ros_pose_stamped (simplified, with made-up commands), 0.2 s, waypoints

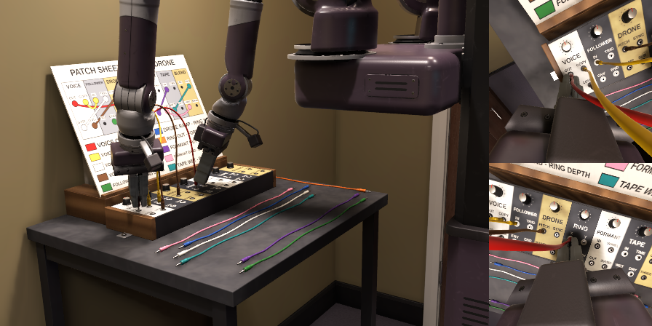R 488 9 74, 35 17 -92, 43 -90 0, 6. L 489 202 74, 24 -17 -96, -57 -82 0, 6. Base. Camera -342 953 409, 58 -78 -24, -80 -59 -3
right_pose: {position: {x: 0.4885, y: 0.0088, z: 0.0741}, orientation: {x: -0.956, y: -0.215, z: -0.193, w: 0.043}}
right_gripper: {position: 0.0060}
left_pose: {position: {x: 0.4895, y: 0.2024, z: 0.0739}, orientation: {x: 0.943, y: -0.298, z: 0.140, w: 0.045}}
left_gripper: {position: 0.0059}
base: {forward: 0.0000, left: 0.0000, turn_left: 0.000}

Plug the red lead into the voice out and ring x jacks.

right_pose: {position: {x: 0.4873, y: 0.0082, z: 0.0717}, orientation: {x: -0.955, y: -0.215, z: -0.201, w: 0.042}}
right_gripper: {position: 0.0000}
left_pose: {position: {x: 0.4888, y: 0.2036, z: 0.0714}, orientation: {x: 0.941, y: -0.297, z: 0.156, w: 0.049}}
left_gripper: {position: 0.0000}
base: {forward: 0.0001, left: 0.0000, turn_left: 0.000}
